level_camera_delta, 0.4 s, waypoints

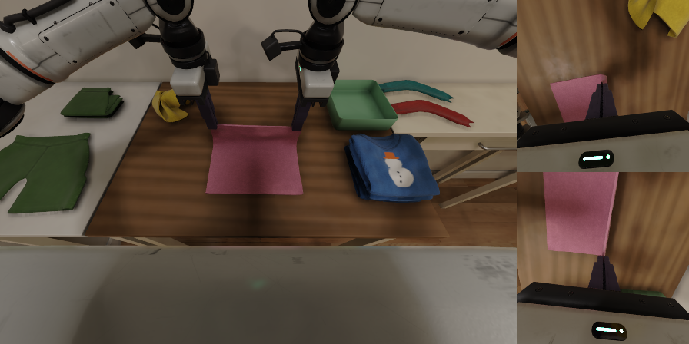R 103 324 349, 0 100 9, 1 -9 100, 3. L -123 322 352, 0 100 10, 1 -10 100, 3. Base. Head 0 58. Camera 422, 0 85 53, 100 0 0

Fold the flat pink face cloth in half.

R500493463506500499497 L500493464506500500497
